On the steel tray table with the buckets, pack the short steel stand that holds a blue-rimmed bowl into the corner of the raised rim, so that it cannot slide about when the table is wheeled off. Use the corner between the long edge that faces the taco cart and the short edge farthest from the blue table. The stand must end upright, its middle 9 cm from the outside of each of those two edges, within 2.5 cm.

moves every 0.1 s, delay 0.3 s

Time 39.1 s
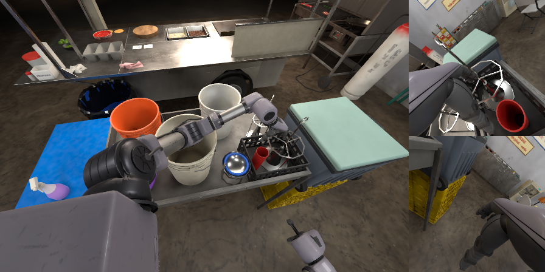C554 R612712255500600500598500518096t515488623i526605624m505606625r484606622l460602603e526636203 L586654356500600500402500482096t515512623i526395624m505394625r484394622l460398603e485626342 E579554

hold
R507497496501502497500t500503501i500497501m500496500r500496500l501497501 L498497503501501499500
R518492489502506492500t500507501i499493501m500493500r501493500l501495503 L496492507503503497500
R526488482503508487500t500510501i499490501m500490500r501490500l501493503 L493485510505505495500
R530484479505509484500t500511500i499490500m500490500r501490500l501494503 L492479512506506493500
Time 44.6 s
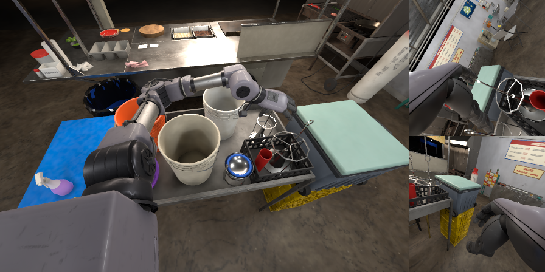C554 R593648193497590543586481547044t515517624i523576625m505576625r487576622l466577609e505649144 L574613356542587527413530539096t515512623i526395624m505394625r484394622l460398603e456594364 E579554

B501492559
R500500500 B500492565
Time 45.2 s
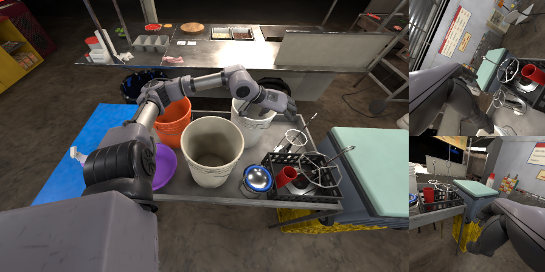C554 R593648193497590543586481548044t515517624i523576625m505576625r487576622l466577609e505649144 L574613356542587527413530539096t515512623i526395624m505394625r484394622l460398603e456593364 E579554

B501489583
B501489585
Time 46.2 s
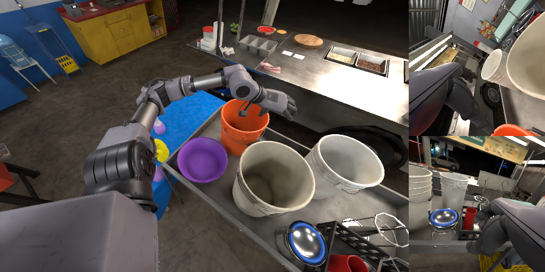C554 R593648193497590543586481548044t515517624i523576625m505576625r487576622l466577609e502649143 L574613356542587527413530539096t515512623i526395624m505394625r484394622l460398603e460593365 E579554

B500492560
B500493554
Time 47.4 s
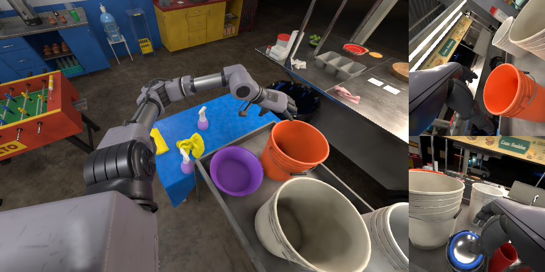C554 R593648193497590543586481548044t515517624i523576625m505576625r487576622l466577609e505649144 L574613356542587527413530539096t515512623i526395624m505394625r484394622l460398603e456594364 E579554

E498500
E486500
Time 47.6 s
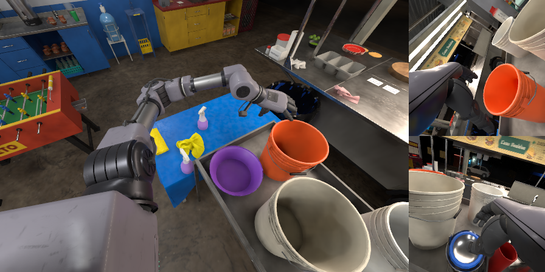C554 R593648193497590543586481548044t515517624i523576625m505576625r487576622l466577609e505649144 L574613356542587527413530539096t515512623i526395624m505394625r484394622l460398603e456594364 E579554

E463500
E432500
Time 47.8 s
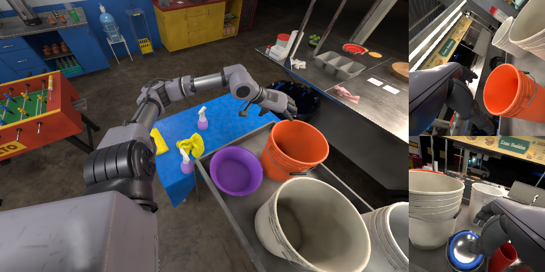C554 R593648193497590543586481548044t515517624i523576625m505576625r487576622l466577609e505649144 L574613356542587527413530539096t515512623i526395624m505394625r484394622l460398603e456594364 E579554

E400500
E372500
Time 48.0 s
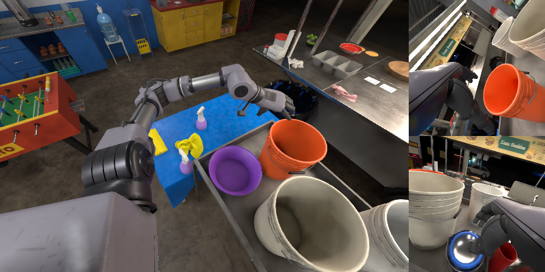C554 R595648197494590543583481552044t515517624i523576625m505576625r487576622l466577609e509649144 L568613360540587529411530534096t515512623i526395624m505394625r484394622l460398603e450594362 E576554

E352500
E340500
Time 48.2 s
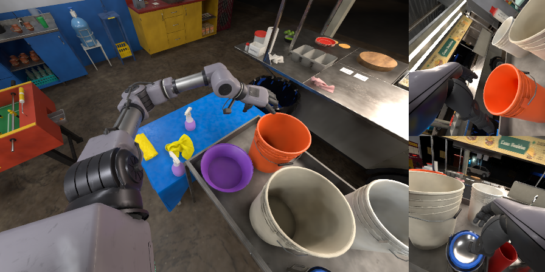C554 R599648215487590541573481566044t515517624i523576625m505576625r487576622l466577609e525649147 L544613370535587536406530518096t515512623i526395624m505394625r484394622l460398603e427594351 E566554

E336500
E341500
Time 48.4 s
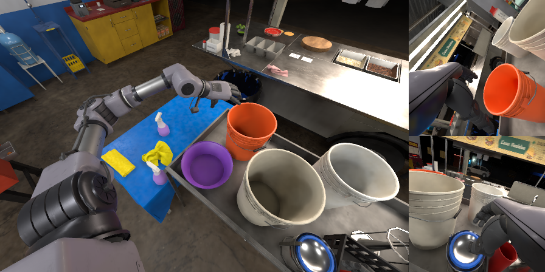C554 R600648245475590535550481584044t515517624i523576625m505576625r487576622l466577609e548649159 L500613377522587545405530489096t515512623i526395624m505394625r484394622l460398603e395594324 E548554

E353500
E374501
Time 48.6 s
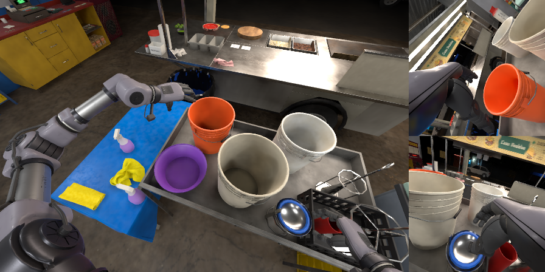C554 R589648279465590525518481596044t515517624i523576625m505576625r487576622l466577609e570649180 L451613369506587550414530458096t515512623i526395624m505394625r484394622l460398603e370594283 E528554

E403501
E437500
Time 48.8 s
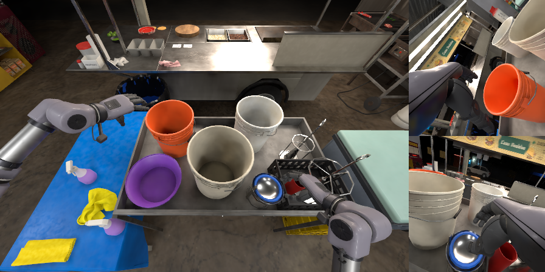C554 R569648305459590512486481597044t515517624i523576625m505576625r487576622l466577609e583649206 L409613345489587549433530432096t515512623i526395624m505394625r484394622l460398603e360594238 E509554

hold
hold
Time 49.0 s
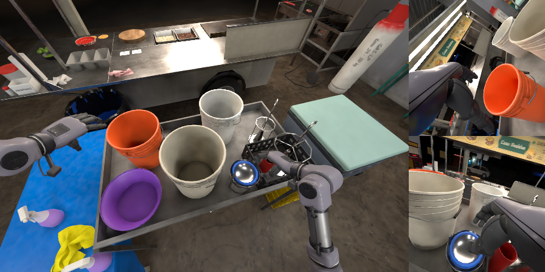C554 R549648320457590502463481591044t515517624i523576625m505576625r487576622l466577609e587649226 L385613321478587545451530418096t515512623i526395624m505394625r484394622l460398603e362594205 E496554

hold
hold
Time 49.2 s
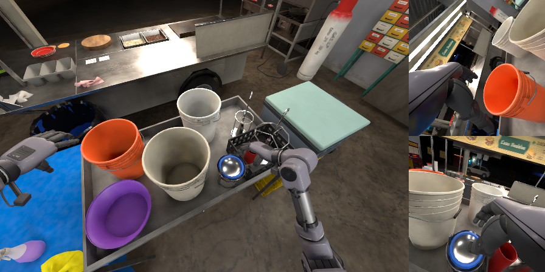C554 R540648324457590498454481587044t515517624i523576625m505576625r487576622l466577609e587649235 L376613309474587542459530414096t515512623i526395624m505394625r484394622l460398603e366594191 E490554

hold
hold
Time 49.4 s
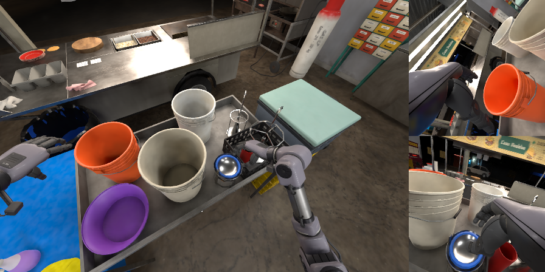C554 R539648325457590497453481586044t515517624i523576625m505576625r487576622l466577609e587649236 L375613307473587542461530413096t515512623i526395624m505394625r484394622l460398603e366594189 E489554

R499501501
R491508508500497500500
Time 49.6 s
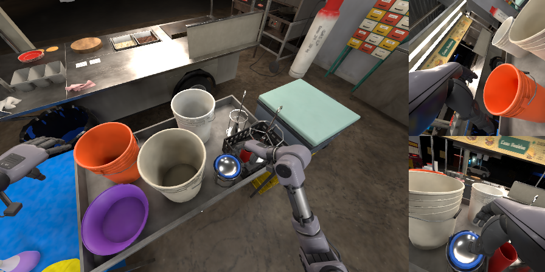C554 R539648325457590497453481586044t515517624i523576625m505576625r487576622l466577609e587649236 L375613307473587542461530413096t515512623i526395624m505394625r484394622l460398603e366594189 E489554

R482516515500493500500
R477524519500490500500
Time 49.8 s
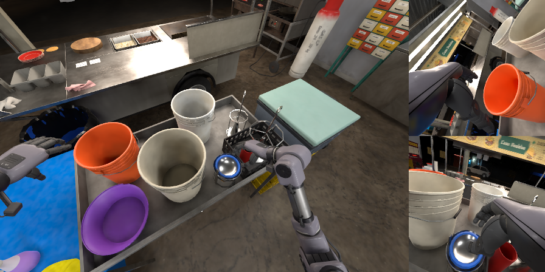C554 R539648325457590497453481586044t515517624i523576625m505576625r487576622l466577609e587649236 L375613307473587542461530413096t515512623i526395624m505394625r484394622l460398603e366594189 E489554

R476528520500489500500
R478531518500489500500
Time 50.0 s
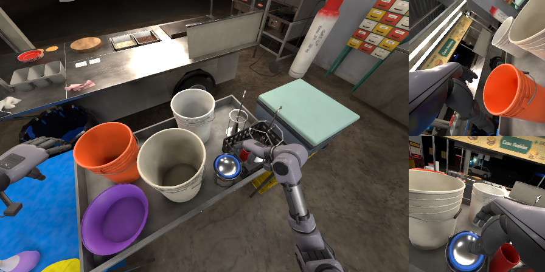C554 R535651328457590495449481584044t515517624i523576625m505576625r487576622l466577609e580650240 L375613307473587542461530413096t515512623i526395624m505394625r484394622l460398603e366594189 E489554

R481532516500489499500
R486531513500490499500
